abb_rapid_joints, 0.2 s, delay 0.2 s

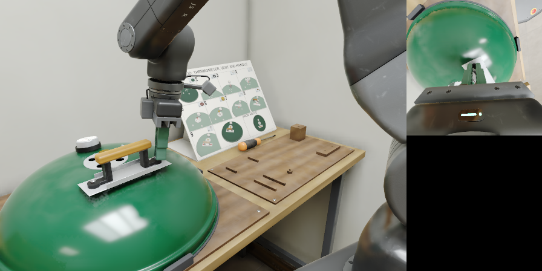R joints -31 32 96 9 47 -57, 472 199 155, 2 15 -99, -99 14 0, 8. Torso joints 439. Camera -78 359 410, 84 -40 -36, -44 -90 -2
MoveAbsJ [-30.6,32.0,95.7,9.1,47.0,-57.2], vmax, fine, tool0;
g_MoveTo 7.8;
Set_torso [439.3];

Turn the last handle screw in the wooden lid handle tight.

MoveAbsJ [-31.4,31.3,97.2,7.7,44.5,-41.3], vmax, fine, tool0;
g_MoveTo 22.8;
